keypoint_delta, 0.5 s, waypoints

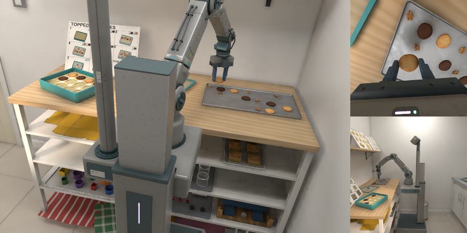R 260 531 1323, 1 100 0, 95 -1 32, 48. Base. Camera 630, 3 50 86, 100 -6 0

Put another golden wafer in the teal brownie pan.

R291484502502500503493501500 B500500500
